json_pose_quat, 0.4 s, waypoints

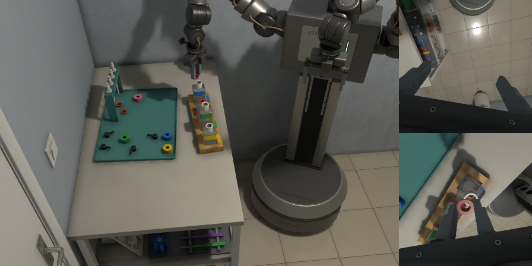R 273 -517 181, 1 -1 -100, -97 24 -1, 27. L 456 24 399, 0 0 -100, 0 100 0, 110. Base. Camera 1636 48 1289, -65 -27 -71, -35 94 -4
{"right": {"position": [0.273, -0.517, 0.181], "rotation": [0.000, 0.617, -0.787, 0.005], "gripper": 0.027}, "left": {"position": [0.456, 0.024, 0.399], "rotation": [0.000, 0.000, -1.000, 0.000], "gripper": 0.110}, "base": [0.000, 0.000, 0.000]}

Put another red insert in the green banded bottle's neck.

{"right": {"position": [0.266, -0.509, 0.165], "rotation": [0.001, 0.617, -0.787, 0.000], "gripper": 0.000}, "left": {"position": [0.457, 0.023, 0.399]}}
